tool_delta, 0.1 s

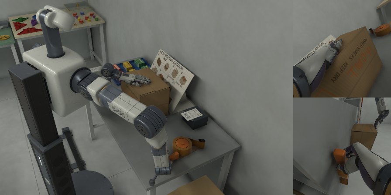R 120 1127 967, 59 67 46, -62 0 79, 15, tips 15 28 124, 24 58 126, 6 58 125, -10 42 56, -22 42 51. L -62 989 1418, 45 89 -9, -89 45 7, 30, tips 55 -104 74, 27 -144 97, 4 -154 102, -17 -145 97, -40 -123 85. Base. Camera 1154, 0 59 80, 100 0 0

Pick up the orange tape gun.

R476500487500493500485t505543479i495477489m499481489r500500500l501499501 L500509513493502499485t499499500i500503504m499505506r501509509l500504504 B500500500
